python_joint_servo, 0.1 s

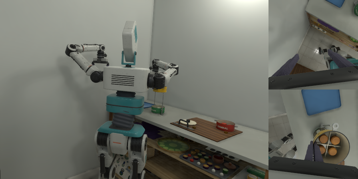R joints 106 20 -92 62 -78 100 8, 566 -143 262, -1 1 -100, 57 -82 -1, 3. L joints -1 127 26 110 133 -96 32, 331 341 363, 0 0 -100, 0 -100 0, 128. Torso joints 399. Base. Camera -1365 -388 527, 96 22 -15, 23 -97 6
right.servo_j([1.844, 0.351, -1.599, 1.076, -1.364, 1.751, 0.136])
right.gripper.move(0.003)
left.servo_j([-0.011, 2.214, 0.447, 1.927, 2.322, -1.677, 0.553])
left.gripper.move(0.128)
torso.move(0.399)
base.move(0.000, 0.000, 0.000)

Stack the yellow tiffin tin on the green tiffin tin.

right.servo_j([1.806, 0.357, -1.610, 1.105, -1.388, 1.707, 0.151])
right.gripper.move(0.000)
left.servo_j([-0.009, 2.212, 0.446, 1.928, 2.322, -1.678, 0.553])
